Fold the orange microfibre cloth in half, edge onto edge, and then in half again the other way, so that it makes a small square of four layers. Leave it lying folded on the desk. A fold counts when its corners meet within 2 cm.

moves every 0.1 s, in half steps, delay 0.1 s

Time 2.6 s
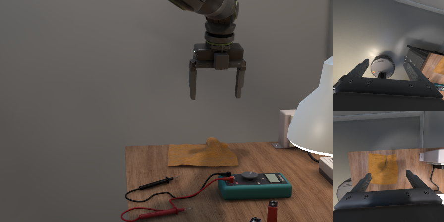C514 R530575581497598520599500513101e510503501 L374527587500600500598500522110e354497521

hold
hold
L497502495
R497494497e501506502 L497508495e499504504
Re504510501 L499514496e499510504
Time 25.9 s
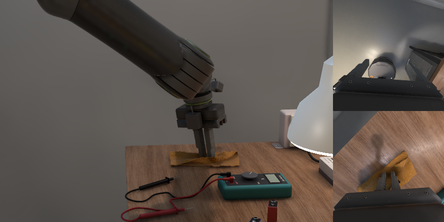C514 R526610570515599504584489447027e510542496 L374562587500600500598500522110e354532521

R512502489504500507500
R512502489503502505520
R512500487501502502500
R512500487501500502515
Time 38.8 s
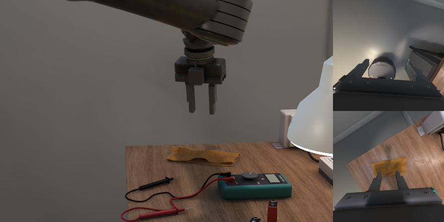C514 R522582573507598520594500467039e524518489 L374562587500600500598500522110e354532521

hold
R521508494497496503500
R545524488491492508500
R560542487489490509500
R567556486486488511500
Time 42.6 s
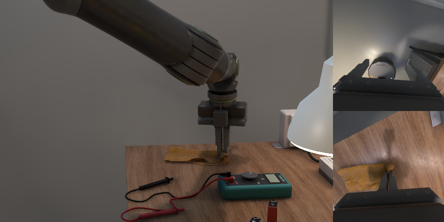C514 R534608571508600505597493477004e512537498 L374562587500600500598500522110e354532521

R483472501494500471500
R480474503494500471500
R478474504492500471500
R474476503492500471500
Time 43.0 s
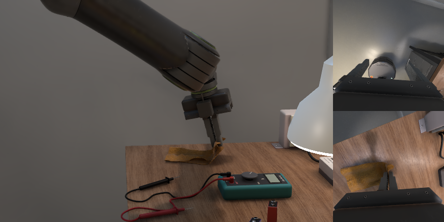C514 R530602572530595500593470478004e508542499 L374562587500600500598500522110e354532521

R474476505494500471500
R476474503494500471500
R476472503493500469500
R474476503493500469500
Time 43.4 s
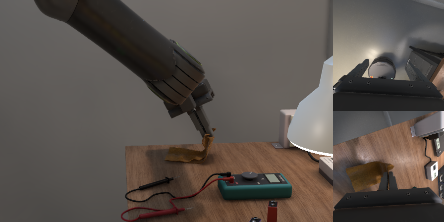C514 R525596573551586495584449480004e500549503 L374562587500600500598500522110e355532521

R472482504494500471500
R469492505494502471500
R465504506492500471500
R458516506492500471500
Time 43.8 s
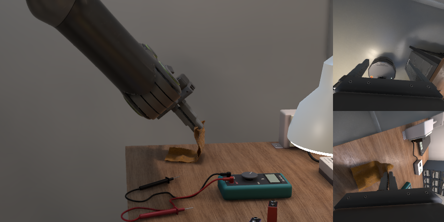C514 R519594575569572491570431483004e487557507 L374562587500600500598500522110e355532520

R458524508494500471500
R465528506496500478500
R476524503498500487500
R489512501
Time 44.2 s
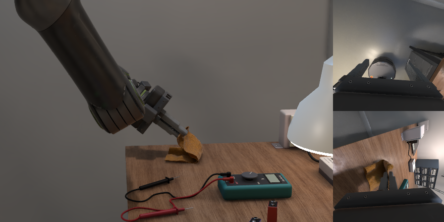C514 R510600577580558488557419486004e473563510 L374562587500600500598500522110e355532520

R496502499
hold
hold
hold
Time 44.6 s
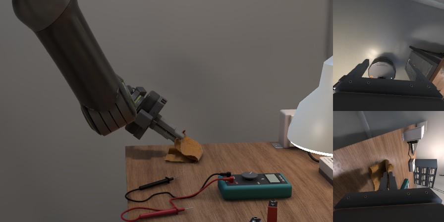C514 R510601577581557488556418486004e473564511 L374562587500600500598500522110e355532520

hold
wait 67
R495508496
R493520496
R490522497
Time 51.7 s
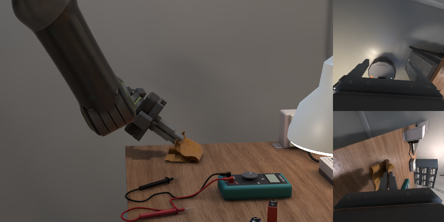C514 R509604577581557488556418486004e471564511 L374562587500600500598500522110e355532520

R490516497501500498515
R494510498
R496502499
R496496499
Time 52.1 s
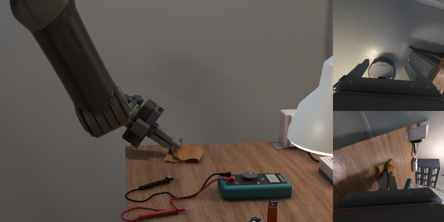C514 R508607577581557488555418486018e469565511 L374562587500600500598500522110e355532520

R492494498
R474480503
R458464506501500502504
R469450505508496515500
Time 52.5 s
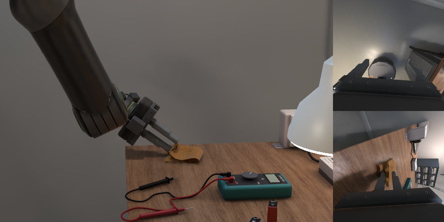C514 R503603578581558488556418486023e467565512 L374562587500600500598500522110e355532520

R494444500517492528500
R516454494525490541500
R525468493529488550504
R530470490525490555500
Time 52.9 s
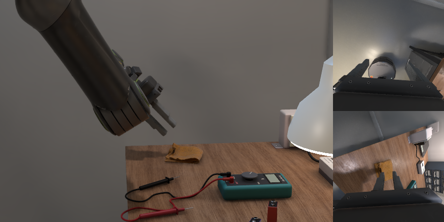C514 R504593578561579505578441479027e487560504 L374562587500600500598500522110e355532520

R528466490520494558500
R524460488518498560500
R521458485513498560503
R517462486508500550500
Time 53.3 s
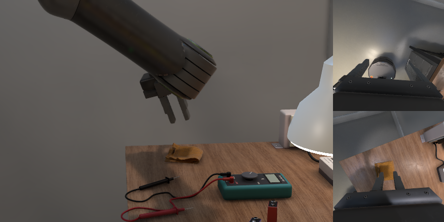C514 R510586576522596518596482477030e515535494 L374562587500600500598500522110e354532521

R513470491506500537500
R507482496503500520500
hold
R499496498499500502500
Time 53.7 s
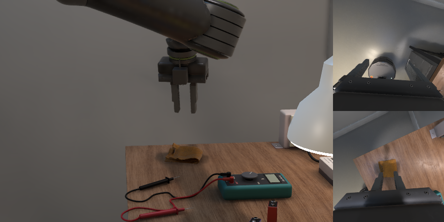C514 R512582575505598520597499477030e521524491 L374562587500600500598500522110e354532521

hold
hold
hold
hold
R497518489496500501489
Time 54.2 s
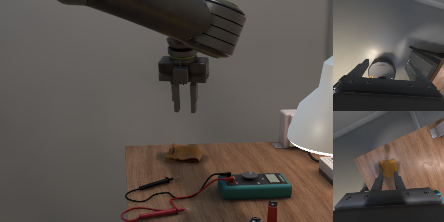C514 R512582575505598520597500477030e521524491 L374562587500600500598500522110e354532521

R495542482491500502478
R496570480489500503500
R496588480487500502500
R498580487
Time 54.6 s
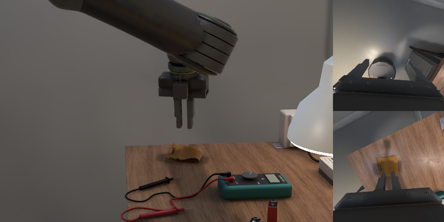C514 R511597571503599511597500477005e515535492 L374562587500600500598500522110e354532521

R497560495
R499540498
R499528498
R499520498
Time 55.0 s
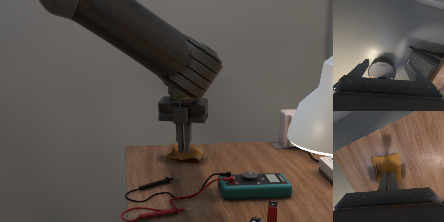C514 R511608571503599511597500477005e510543492 L374562587500600500598500522110e354532521

R499514498500500500522
R499506498
R498500499500500500540
R496498499500500500538
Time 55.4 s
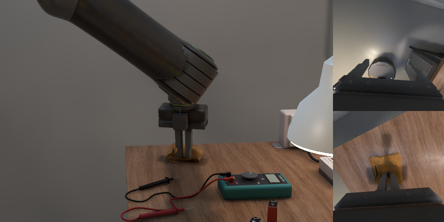C514 R511610571503599510597500477024e509544492 L374562587500600500598500522110e354532521

R496498499500500500540
R494498498500500500530
hold
hold
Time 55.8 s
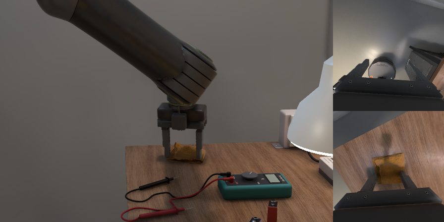C514 R510610571503599510597500477068e509544492 L374562587500600500598500522110e354532521

R497496497
R497486497
R499474498
R501468498
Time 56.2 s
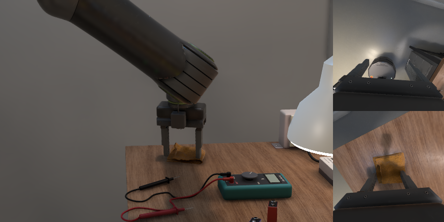C514 R510608571503599510597500477068e510543492 L374562587500600500598500522110e354532521

R501468498
R499480498
R499492498
hold
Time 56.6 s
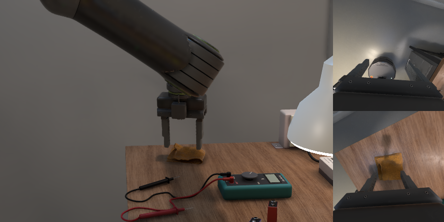C514 R510604571503599510597500477068e512541492 L374562587500600500598500522110e354532521

hold
R499472498
R496446499502502499508
R490428505505510497500
R482424511507518498517
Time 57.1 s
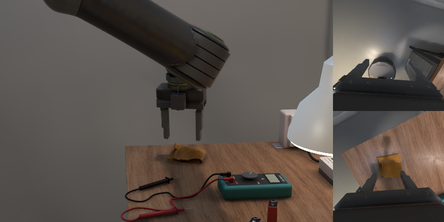C514 R509594572504599512596499474069e515535492 L374562587500600500598500522110e354532521

R476434516509524498500
R474450517511526497507
R476468516509522497500
R484480512507516498500
